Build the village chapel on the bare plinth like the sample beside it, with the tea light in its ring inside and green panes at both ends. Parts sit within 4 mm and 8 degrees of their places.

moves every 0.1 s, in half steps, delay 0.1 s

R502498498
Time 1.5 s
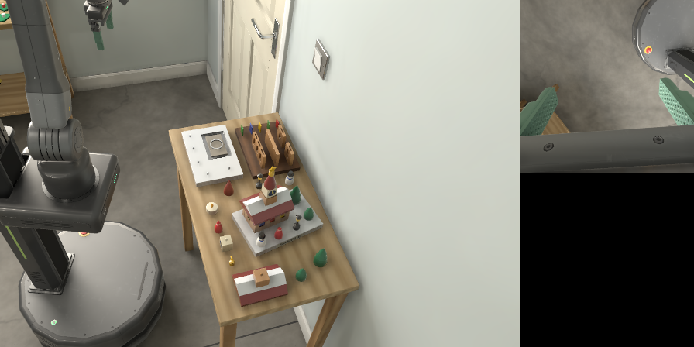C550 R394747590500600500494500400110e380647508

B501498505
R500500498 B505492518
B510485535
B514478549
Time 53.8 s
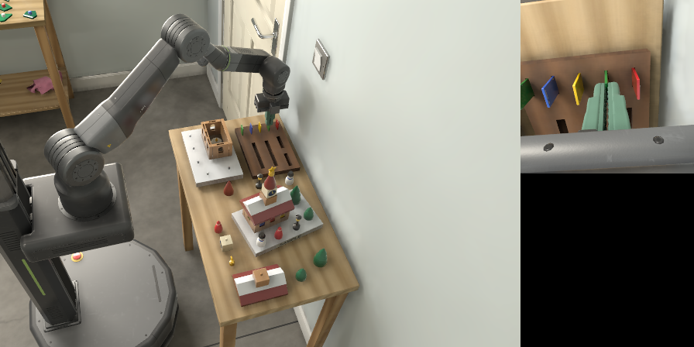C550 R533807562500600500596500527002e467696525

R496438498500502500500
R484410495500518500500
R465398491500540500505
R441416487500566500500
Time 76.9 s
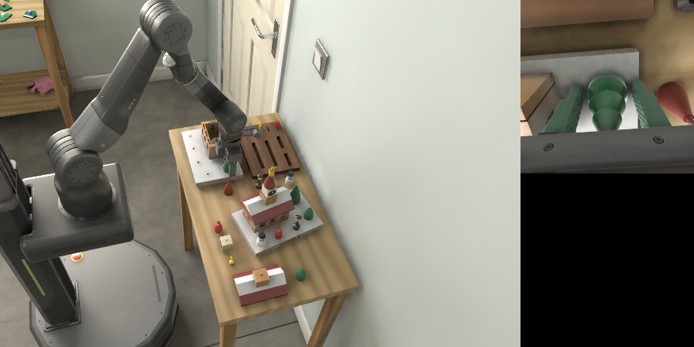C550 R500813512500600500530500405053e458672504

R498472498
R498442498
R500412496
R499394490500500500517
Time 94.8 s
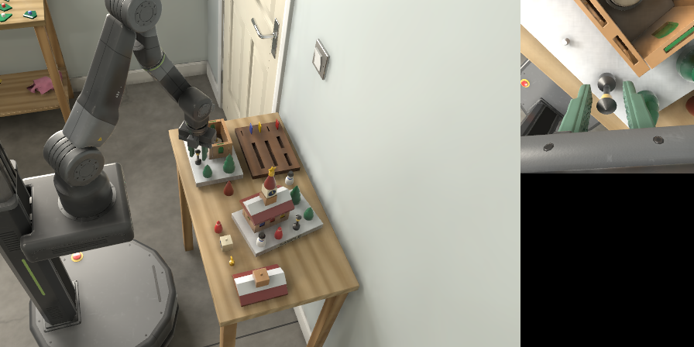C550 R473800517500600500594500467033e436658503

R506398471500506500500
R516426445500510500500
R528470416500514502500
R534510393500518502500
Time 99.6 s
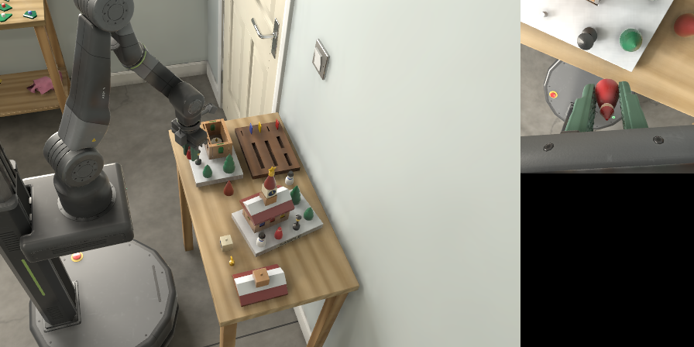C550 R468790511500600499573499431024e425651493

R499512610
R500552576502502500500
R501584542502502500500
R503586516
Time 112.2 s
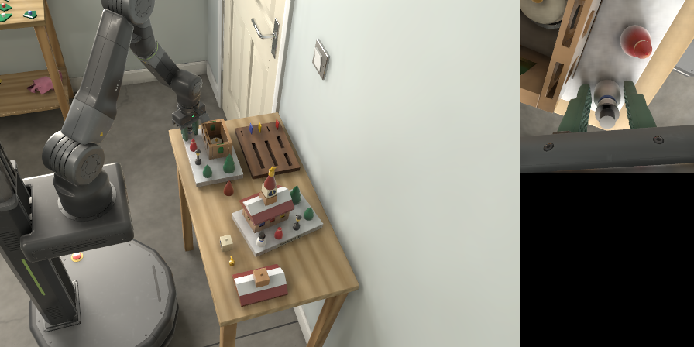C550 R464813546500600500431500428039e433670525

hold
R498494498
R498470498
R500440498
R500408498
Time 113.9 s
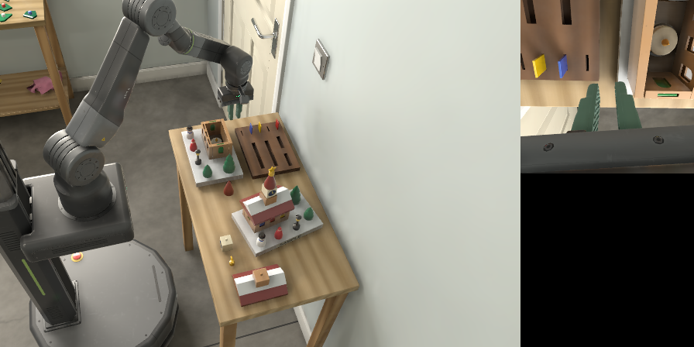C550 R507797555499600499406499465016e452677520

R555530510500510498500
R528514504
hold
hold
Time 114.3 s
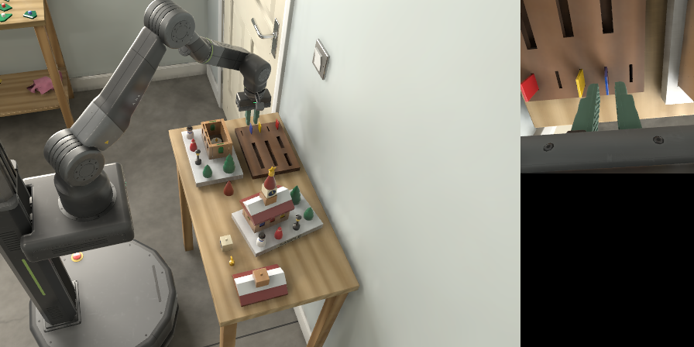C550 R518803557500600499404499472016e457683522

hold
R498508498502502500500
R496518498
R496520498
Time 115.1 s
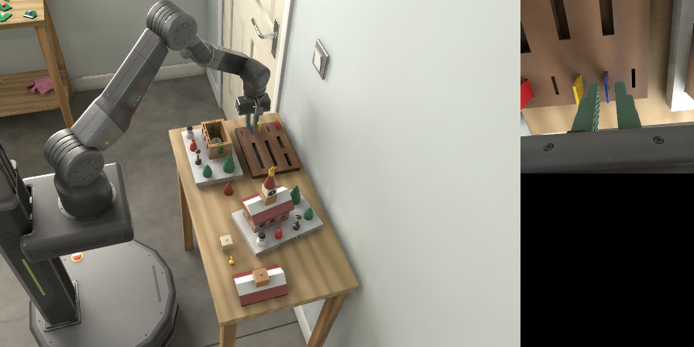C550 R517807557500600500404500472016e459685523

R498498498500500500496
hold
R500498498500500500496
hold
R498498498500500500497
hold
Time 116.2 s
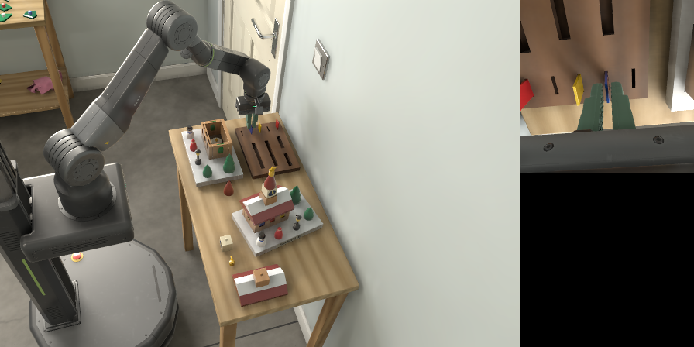C550 R517807557500600500404499472002e459686523

R498498498502500500497
hold
hold
R500484498500500498505
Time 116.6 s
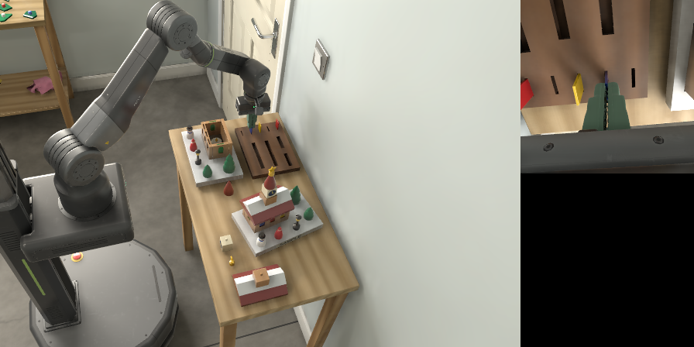C550 R517807557500600500404500472002e459685523

R500462498
R488436495500500500500
R471420488
R446418482
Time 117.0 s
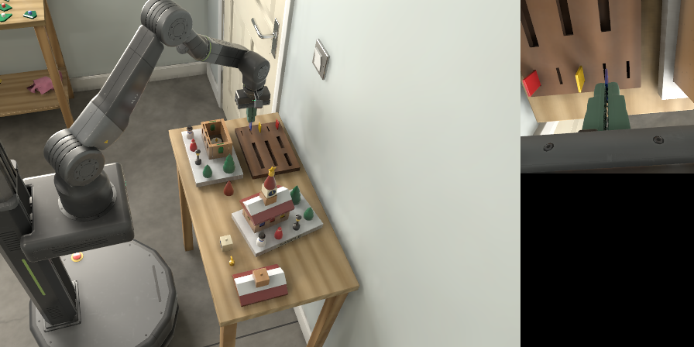C550 R515795556500600500404500472002e453677519

R424432474
R407452469498498500500
R399468468
R399480468500498502500
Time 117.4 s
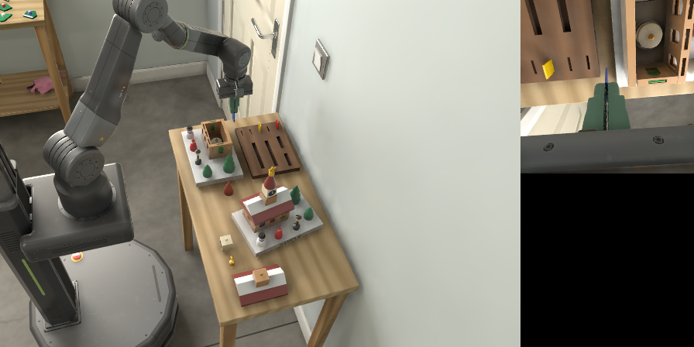C550 R496784550501600500404501472002e439663511

R403488467
R418500472
R442514480
R467516489
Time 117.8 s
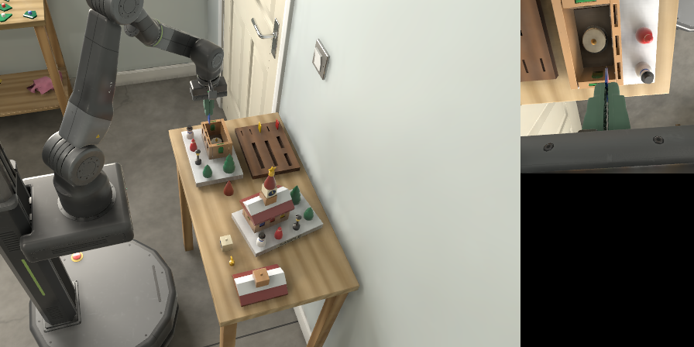C550 R478784545500600500404500471002e429657506

R488508495
R498500496
hold
hold
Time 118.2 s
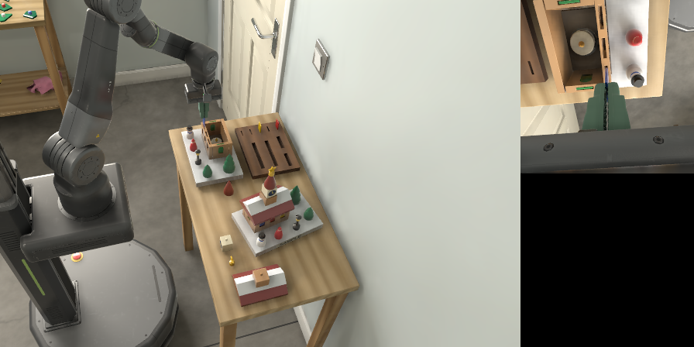C550 R477785544500600500404500471002e429657506

R500504498
R502508498
R502508498
R500508498
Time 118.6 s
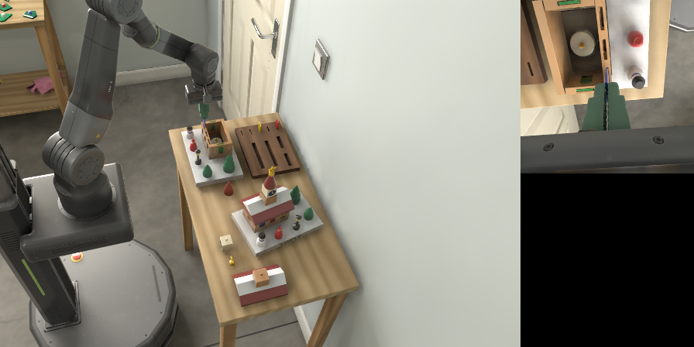C550 R477787544500600500404500471002e429658507

R498508498
R498508498
R498510498
R500512498
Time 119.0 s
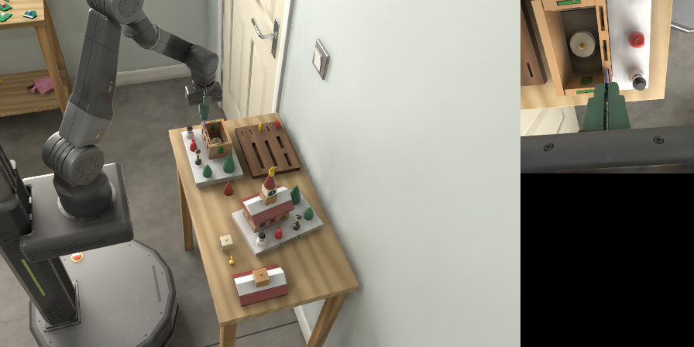C550 R477787544500600500404500471002e430658508

R500514498
hold
hold
hold
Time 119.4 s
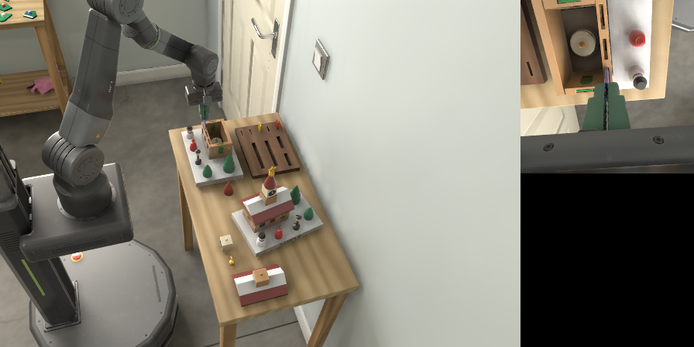C550 R477788544500600500404500471002e430658508

R498498494
R498486494
R500486500504500500500
R498492502508500501500
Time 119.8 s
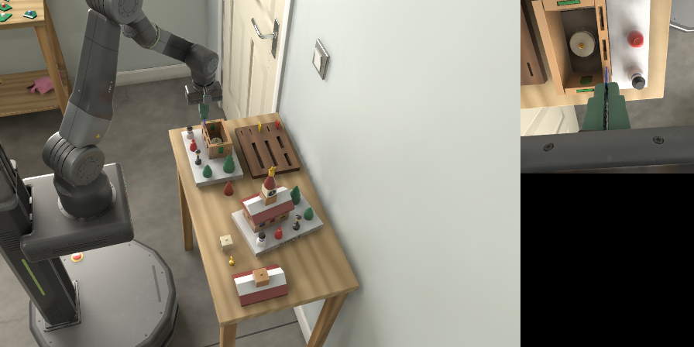C550 R477786544500600501404500471002e429657506

R498502500
R500506498
R500508498
R498508498
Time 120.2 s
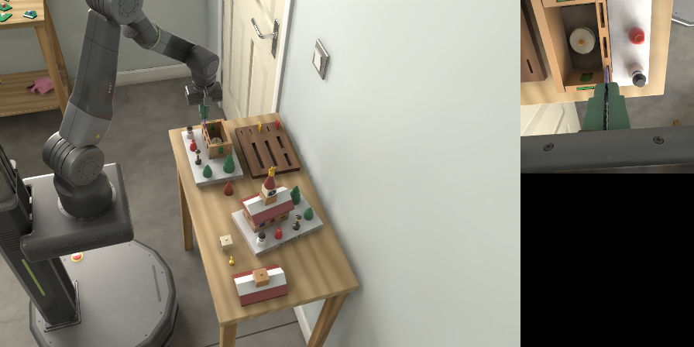C550 R477787544499600503404500471002e429657506

R498508498
R498506500
R500504500
R500500498
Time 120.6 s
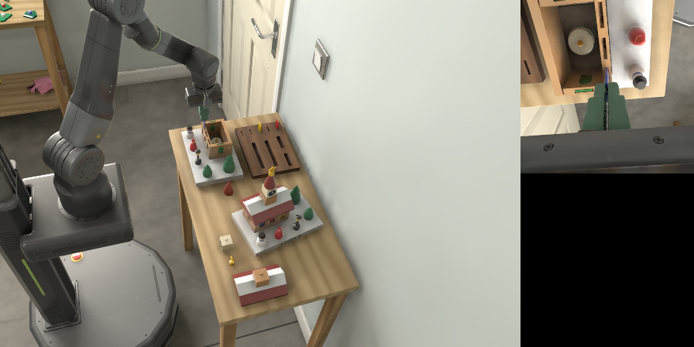C550 R477789545499600503404500471002e430658508

hold
hold
R498512498
R498526498
R500532498
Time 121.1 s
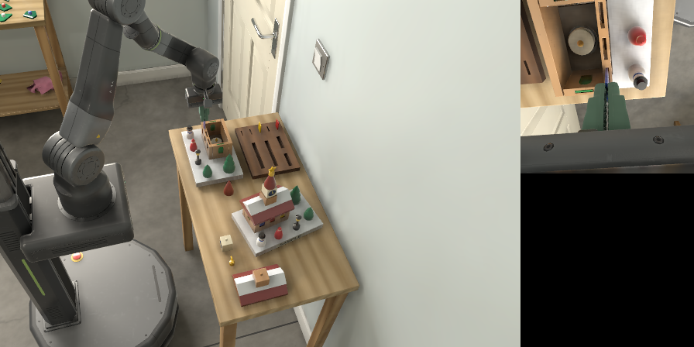C550 R477791545499600503404500471002e432660509

R500530498
R500522498
R500514498
R498506498
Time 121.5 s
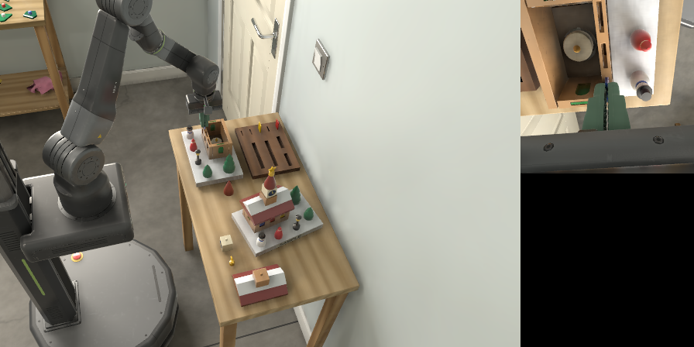C550 R477796545499600503404500471002e434662512

hold
hold
R500498498
R500498498500500500512
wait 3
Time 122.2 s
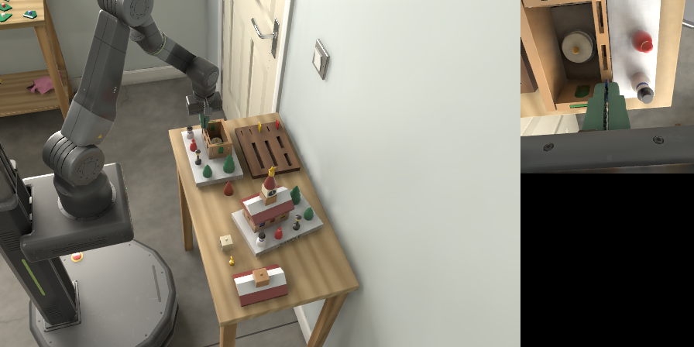C550 R477797545499600503404500471002e434662513

hold
hold
R500496498
R506478500
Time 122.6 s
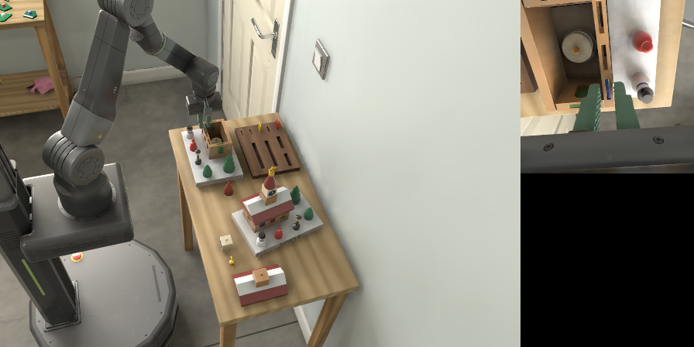C550 R477797545499600503404500471014e434662513

R516462503500500500508
R545466513500500498500
R576484520
R596504527500500498500
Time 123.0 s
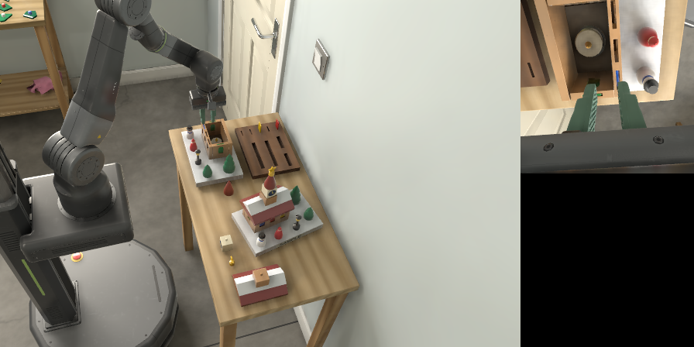C550 R484791547500600503404501471022e437663511

R605518530500500496500
R607524530500500494500
R607524530499500492500
R607522530
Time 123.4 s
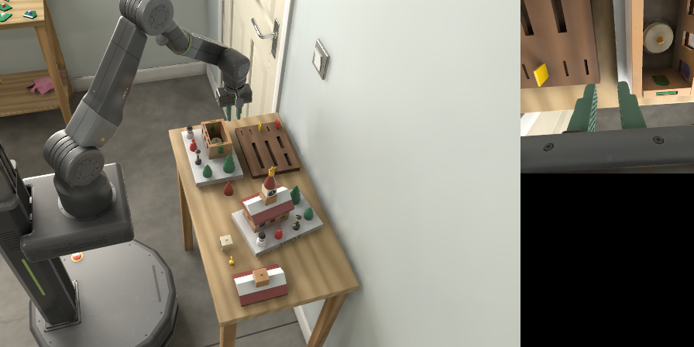C550 R507795554502600502404503471022e450674518

R605522530500500494500
R602524528500502494500
R594522527502502494500
R576516520502500496500
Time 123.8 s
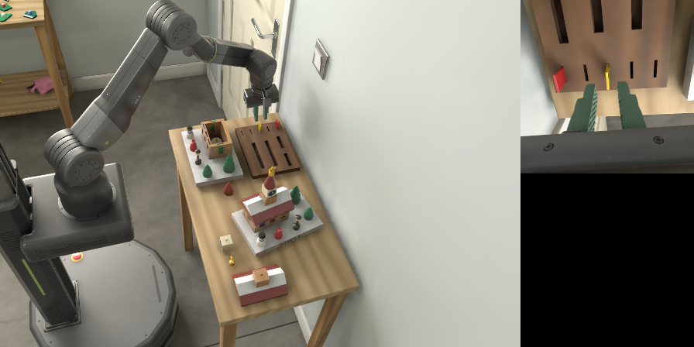C550 R528800560506600502404506471022e460686522

R553510516
R527504508
hold
hold
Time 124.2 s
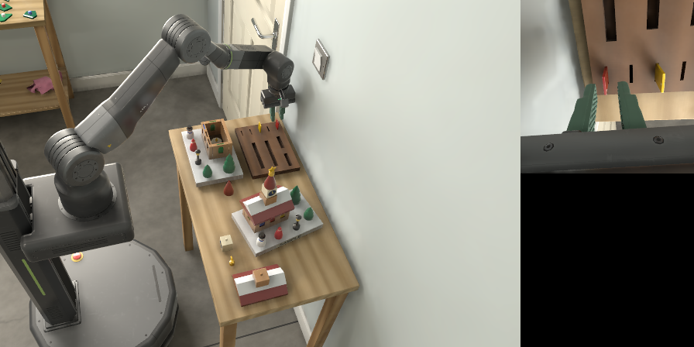C550 R540803564507600502404507471022e467696524

hold
hold
R500510498
R500518498
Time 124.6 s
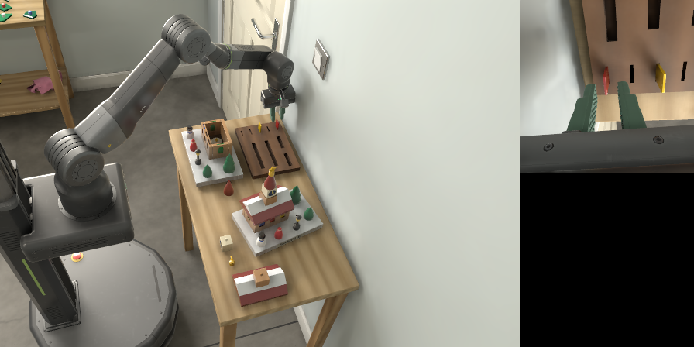C550 R540804564507600502404508471022e467696524

R500520498500498500500
R500514498500498500496
hold
R498500498500500500496
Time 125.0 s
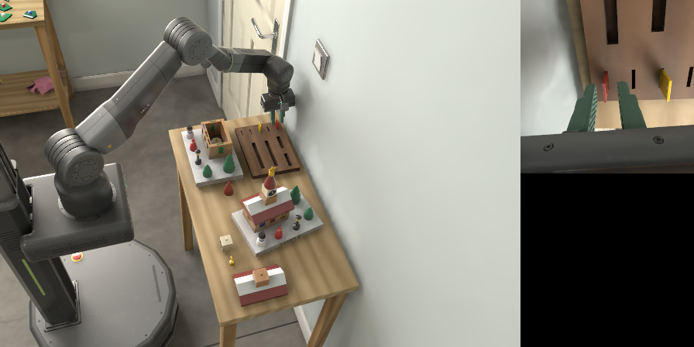C550 R541808564507600502405507471022e468698525

hold
hold
R500498498500500498496
hold
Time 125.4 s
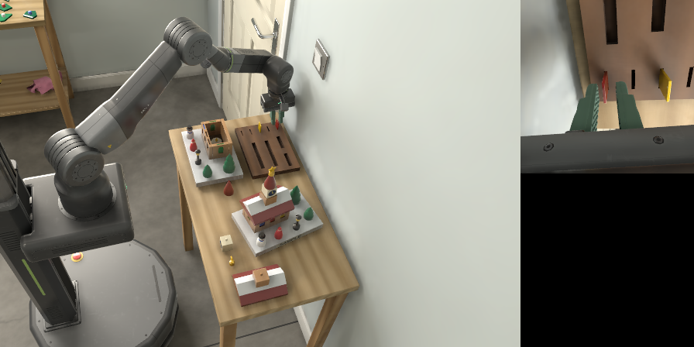C550 R540808564507600502405507471018e468698525

R498498498502500500496
R498498498502500500496
R500498498500500500500
R500498498500500500497
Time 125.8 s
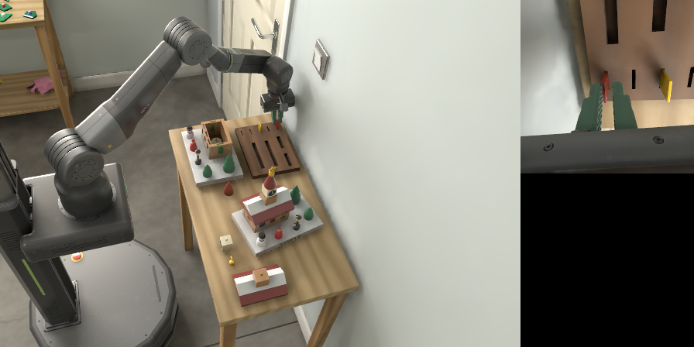C550 R541807564508600502405508471011e468698525

hold
R498498498500500500497
hold
R498496498
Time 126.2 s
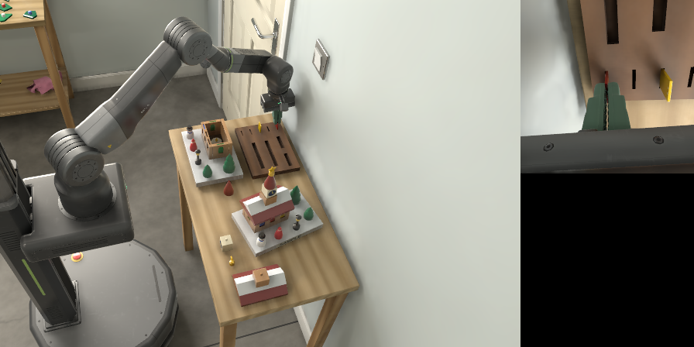C550 R541808564508600502405508471002e468698525

R500486496
R498474496
R494456496500500500505
R483442493
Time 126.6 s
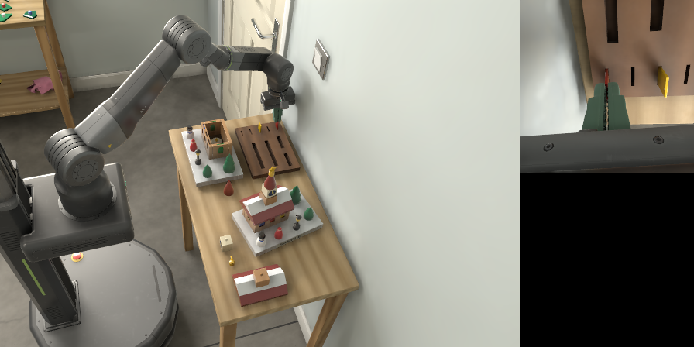C550 R540804564508600502405508471002e467697525

R456436479500500502500
R429436465
R406448455498500504500
R396466452
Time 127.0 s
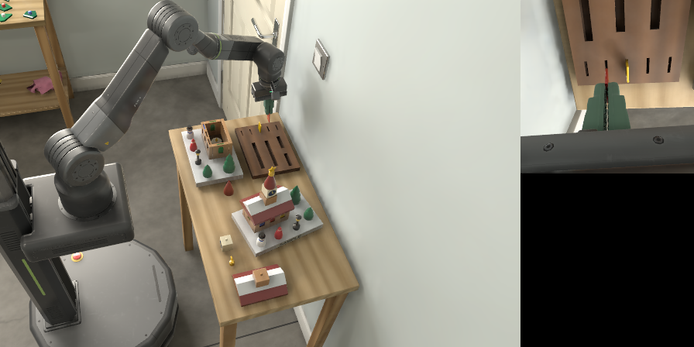C550 R526790557506600502405507471002e456679518

R392476450498500506500
R392478450498500506500
R392478450498500506500
R392480450496500506500
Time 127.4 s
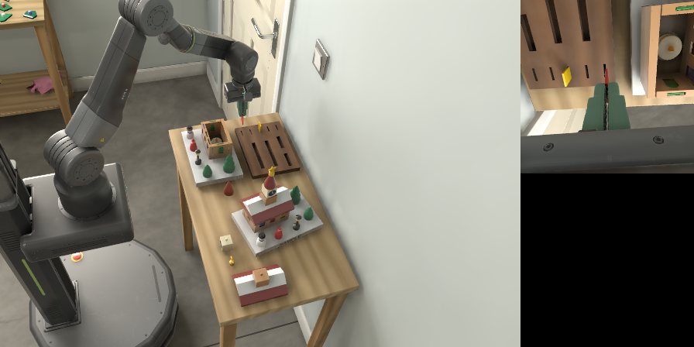C550 R503785547503600501404503471002e442664509

R396484450
R402492455498500504500
R425506466
R452516476
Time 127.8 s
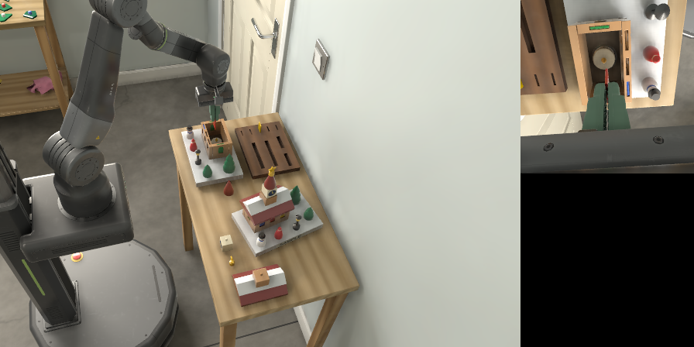C550 R484783538501600500404500470002e432657504

R477512488
R494504496
hold
hold
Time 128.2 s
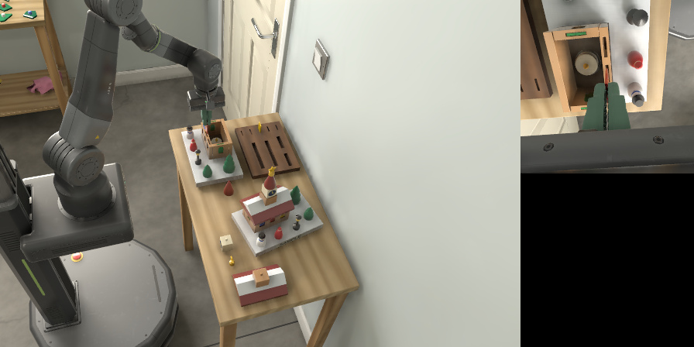C550 R479785536500600500404500470002e430656503

R498504498
R498508498
R500508500
R500506500
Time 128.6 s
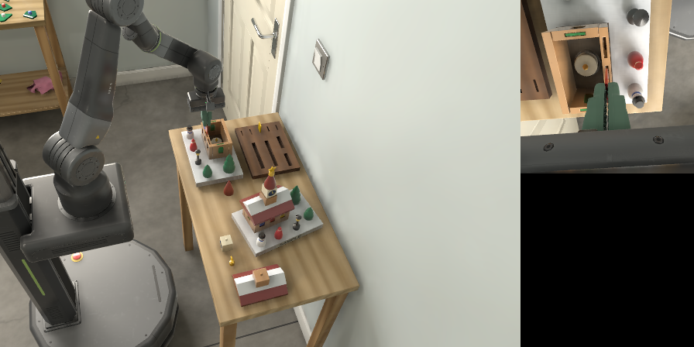C550 R479787536500600500404500470002e430656503

R500508498
R498508498
R500506498
R500508498
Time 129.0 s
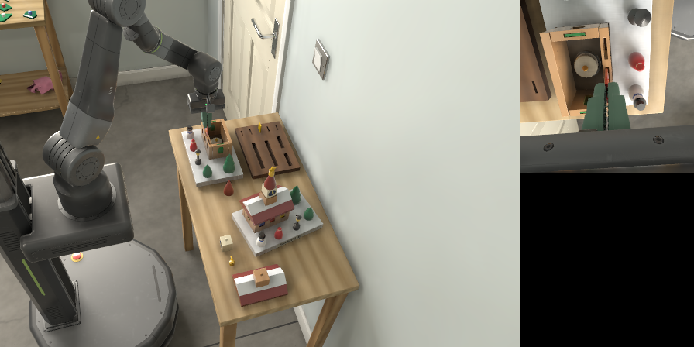C550 R479788536500600500404500470002e431657504

hold
hold
R498498498
R498488498
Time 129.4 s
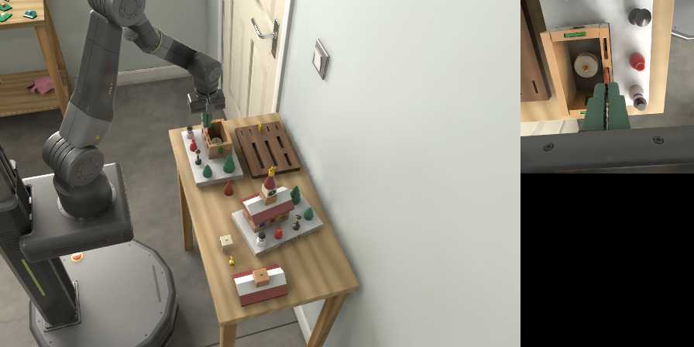C550 R479788536500600500404500470002e431657505

R500486498
R500492496
R500502496
R500506496
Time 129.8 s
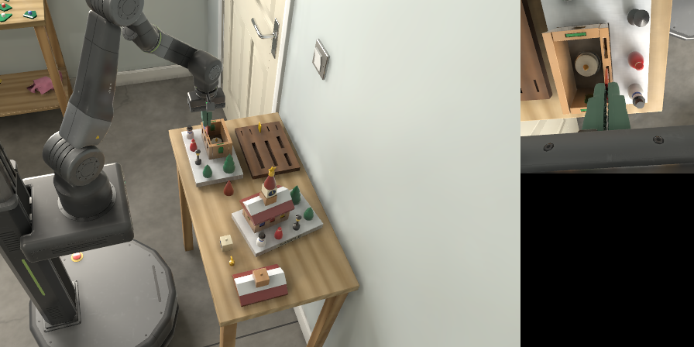C550 R479787536500600500404500470002e431657503

R498508498
R498508498
R500506498
R500506498
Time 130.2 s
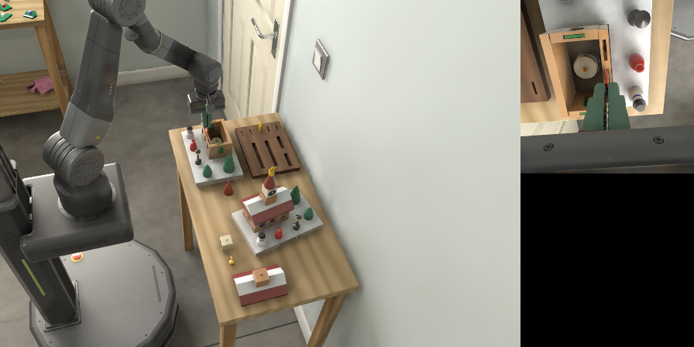C550 R479789536500600500404500470002e431657504

hold
hold
hold
R498512498
R498524498
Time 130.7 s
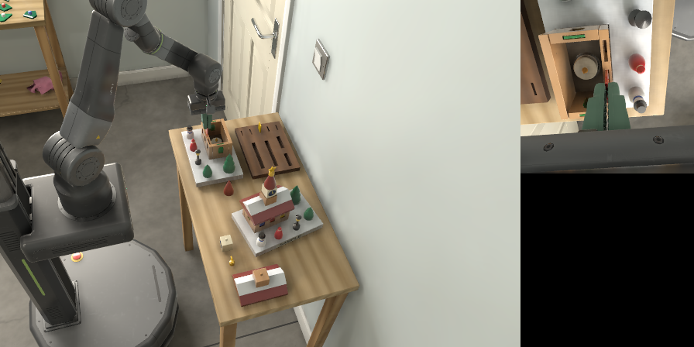C550 R479789536500600500404500470002e432658505

R500530500
R500530498
R498524498
R498512498
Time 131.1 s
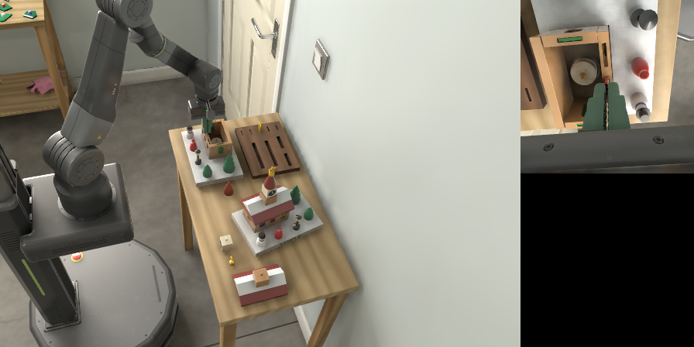C550 R479796536500600500404500470002e435661509

R498504498
hold
hold
R500498498500500500512
hold
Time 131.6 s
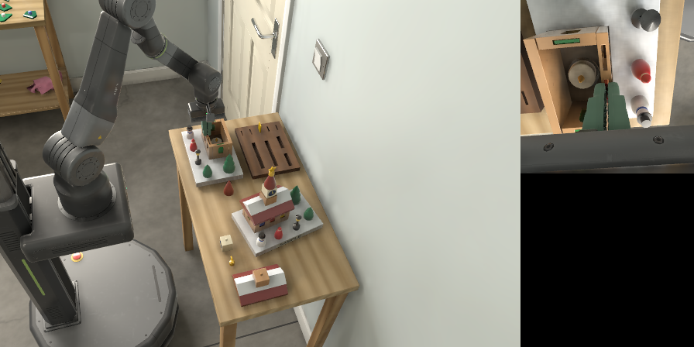C550 R479797536500600500404500470002e436661510

hold
hold
R500496498
R504478502
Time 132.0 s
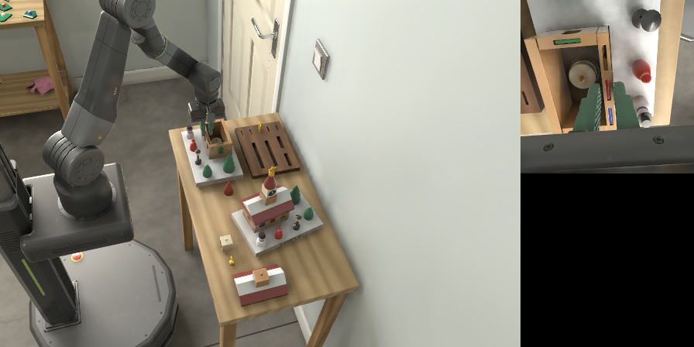C550 R480797536500600500404500470014e436661509

R515460507
R544466519
R573482534500500500503
R590502545
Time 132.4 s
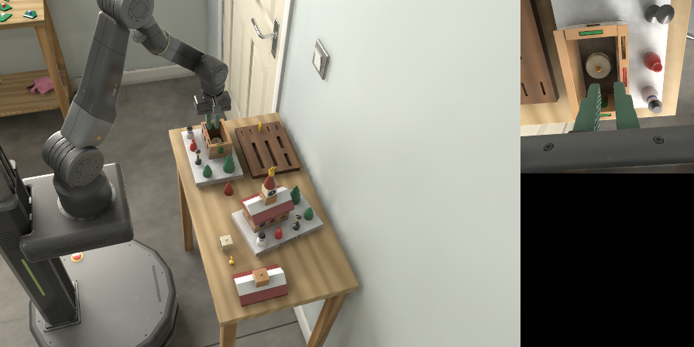C550 R486791539500600500404500470014e436660508

R596514549
R600518550502502500500
R598520549502502498503
R592526545
